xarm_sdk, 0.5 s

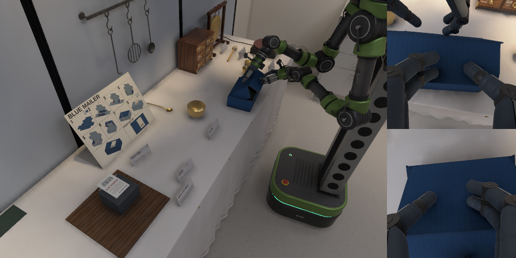R 545 12 164, 41 -2 -91, -3 -100 1, 39, tips 0 -29 146, 12 28 146, -12 28 147. L 446 -25 168, 87 -3 -50, -3 -100 0, 32, tips 0 25 145, 12 -24 146, -12 -25 146. Base. Camera 316 1402 1006, 27 -69 -67, -93 -38 1
right.set_servo_cartesian([544.9, 12.4, 164.4, 179.7, -24.1, -1.8])
right.set_gripper_position(266)
right.move_thumb(0.0, -28.7, 145.5)
right.move_index(11.5, 27.8, 146.4)
right.move_middle(-11.5, 28.0, 147.0)
left.set_servo_cartesian([446.0, -25.2, 168.0, 179.8, -60.2, -1.7])
left.set_gripper_position(219)
left.move_thumb(0.0, 25.1, 145.3)
left.move_index(11.5, -24.4, 146.5)
left.move_middle(-11.5, -24.5, 146.4)
base.move(0.0, 0.0, 0.0)

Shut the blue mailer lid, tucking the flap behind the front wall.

right.set_servo_cartesian([544.7, 12.2, 163.9, 179.7, -24.0, -1.9])
right.set_gripper_position(267)
right.move_thumb(0.0, -29.0, 145.5)
right.move_index(11.5, 28.4, 145.9)
right.move_middle(-11.5, 27.8, 146.8)
left.set_servo_cartesian([469.5, -30.7, 115.6, 179.4, -60.2, -1.5])
left.set_gripper_position(224)
left.move_thumb(0.0, 25.4, 145.3)
left.move_index(11.5, -24.3, 147.2)
left.move_middle(-11.5, -24.7, 147.1)
base.move(0.0, 0.2, 0.0)
